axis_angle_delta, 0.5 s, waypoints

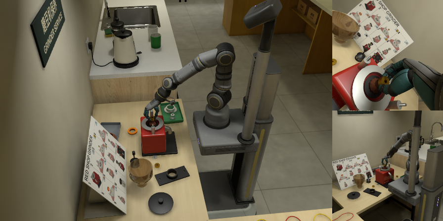R 414 4 203, -1 0 -100, 98 19 -1, 17, tips 12 24 105, 19 54 105, 5 54 105. Base. Camera 433 1270 1252, -6 -78 -62, -100 8 -1

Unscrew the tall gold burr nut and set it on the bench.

position: 0.1 0.2 0.1; rotation: 0.00 0.00 1.00 58.8; gripper: 0.2; thumb: 0.2 2.2 -0.8; index: -0.1 -0.9 -0.3; middle: 0.0 -1.0 -0.4
base: 0.0 0.0 0.0
